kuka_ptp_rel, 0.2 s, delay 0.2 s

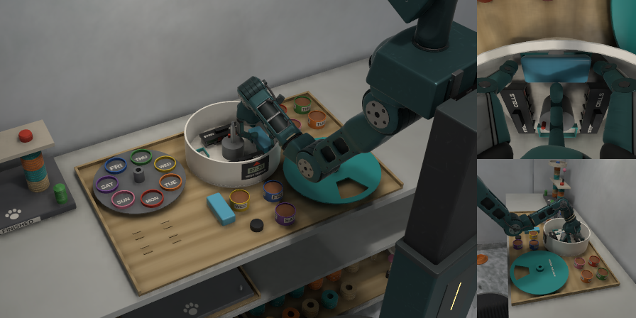R joints 0 27 86 -27 -82 -141, 576 -46 46, 1 -1 -100, -74 68 -1, 92, tips 0 -76 152, 64 37 153, 11 -6 131. Torso joints 637. Base. Camera -566 960 1333, 57 -48 -67, -64 -77 0

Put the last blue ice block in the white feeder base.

PTP_REL {A1 -0.04, A2 1.00, A3 2.52, A4 0.14, A5 -3.16, A6 -1.57}
GRIP(103.0)
SET_thumb({thumb_x 0.0, thumb_y 10.0, thumb_z 0.0})
SET_index({index_x -5.5, index_y -3.3, index_z -1.0})
SET_middle({middle_x -65.5, middle_y 37.7, middle_z 21.7})
